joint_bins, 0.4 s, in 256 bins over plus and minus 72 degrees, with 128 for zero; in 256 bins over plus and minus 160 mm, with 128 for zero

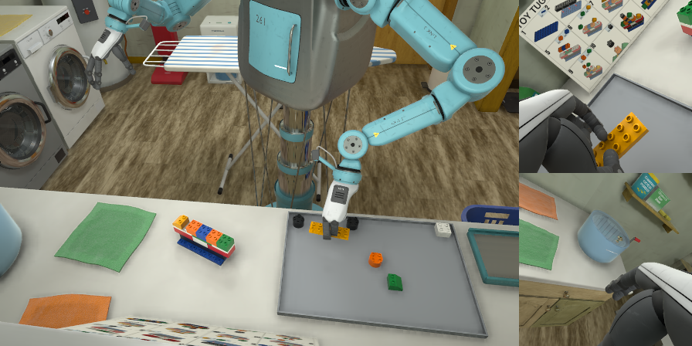R joints 30 45 -18 116 38 -89 30, 476 -308 282, 0 0 -100, 100 0 0, 96, tips 15 -12 123, 21 106 124, 4 106 125. L joints -7 70 -34 114 8 -56 88, 336 418 73, 0 0 -100, -89 -46 0, 8, tips 18 -30 107, 18 -61 109, 7 -45 63. Torso joints 508. Base. Camera 823 729 794, -48 -56 -68, -73 68 -5

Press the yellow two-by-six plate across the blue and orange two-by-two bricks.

128 128 128 128 128 128 128 255 128 128 128 128 128 128 128 128 128 157 104 118 120 133 112 105 0 128 128 128 128 128 128 128 128 128 128 128 128 128
